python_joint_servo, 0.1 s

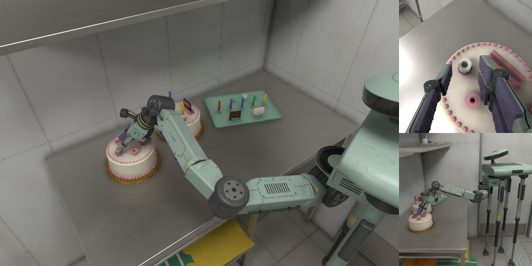R joints -63 101 76 81 112 78 -50, 890 294 154, 56 34 -75, 51 -86 -1, 39. Torso joints 592. Base. Camera 174 712 897, 48 -57 -67, -77 -64 0
arm.servo_j([-1.105, 1.768, 1.332, 1.415, 1.961, 1.369, -0.873])
arm.gripper.move(0.039)
torso.move(0.592)
base.move(0.000, 0.000, 0.000)

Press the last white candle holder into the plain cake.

arm.servo_j([-1.109, 1.821, 1.283, 1.449, 1.908, 1.422, -0.873])
